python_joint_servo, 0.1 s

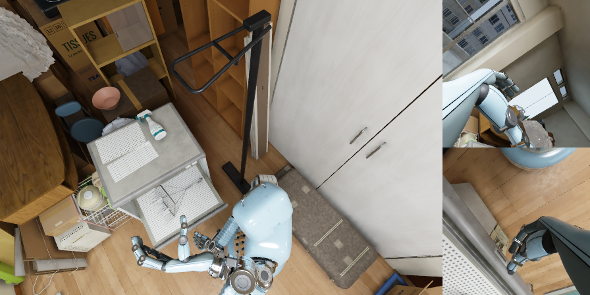R joints 19 0 -57 77 152 80 97, 422 6 599, 88 -46 -9, -4 12 -99, 24, tips 16 69 126, 25 109 128, 6 109 127, -12 110 122, -27 113 106. L joints 124 75 -25 122 -111 100 -25, 374 99 1538, 52 -85 9, -86 -52 2, 108, tips 16 -23 126, 25 -155 127, 6 -155 127, -11 -156 122, -28 -156 103. Torso joints 345. Camera 174 154 2193, 10 -44 -89, -99 -14 -4
right.servo_j([0.325, -0.006, -1.002, 1.336, 2.645, 1.389, 1.691])
right.gripper.move(0.024)
right.move_thumb(0.016, 0.069, 0.126)
right.move_index(0.025, 0.109, 0.128)
right.move_middle(0.006, 0.109, 0.127)
right.move_ring(-0.012, 0.110, 0.122)
right.move_little(-0.027, 0.113, 0.106)
left.servo_j([2.159, 1.304, -0.440, 2.133, -1.933, 1.748, -0.433])
left.gripper.move(0.108)
left.move_thumb(0.016, -0.023, 0.126)
left.move_index(0.025, -0.155, 0.127)
left.move_middle(0.006, -0.155, 0.127)
left.move_ring(-0.011, -0.156, 0.122)
left.move_little(-0.028, -0.156, 0.103)
torso.move(0.345)

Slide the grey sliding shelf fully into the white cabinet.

right.servo_j([0.330, 0.006, -0.999, 1.398, 2.640, 1.428, 1.668])
right.gripper.move(0.023)
right.move_thumb(0.016, 0.070, 0.126)
right.move_ring(-0.011, 0.110, 0.122)
left.servo_j([2.223, 1.288, -0.443, 2.097, -1.927, 1.777, -0.454])
torso.move(0.322)
